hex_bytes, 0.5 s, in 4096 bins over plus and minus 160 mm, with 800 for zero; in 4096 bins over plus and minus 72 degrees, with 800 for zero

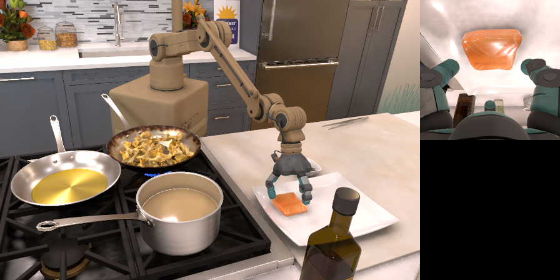R 269 572 828, 11 93 -34, 97 -17 -15, 101, tips 0 -61 119, 53 31 120, -53 31 120. Camera 653, 2 44 90, 100 -4 0

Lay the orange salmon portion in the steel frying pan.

8287ED87D80A81F8023C7800800800800800800800800800
